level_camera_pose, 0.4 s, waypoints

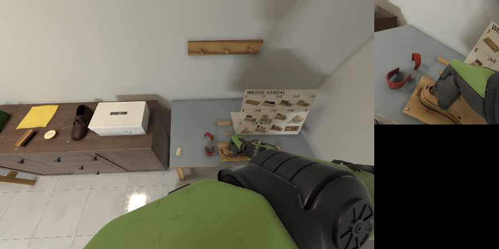R 250 687 271, -11 99 -3, 0 3 100, 0, tips 21 44 81, 18 48 125, 6 44 74, -10 40 66. Base. Head -22 58. Camera 758, 0 85 53, 100 0 0
R563672318489599497500503600000t500500500i500500500m500500500r500500500 B500500500 E500500

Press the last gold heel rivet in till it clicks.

R562673318489599497500503600000i500501500r501500501 E500498
